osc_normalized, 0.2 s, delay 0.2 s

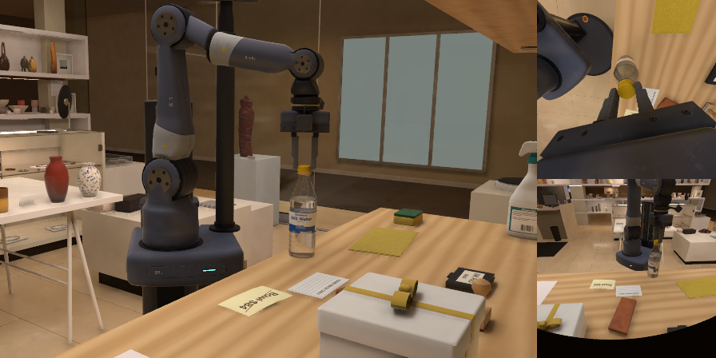R 228 302 1131, 1 1 -100, 33 94 1, 30. Camera 1355 -24 1276, -97 21 -15, 21 98 2

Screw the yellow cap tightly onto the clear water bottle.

[0.000, 0.000, 0.000, 0.000, 0.000, 0.000, 1.00]
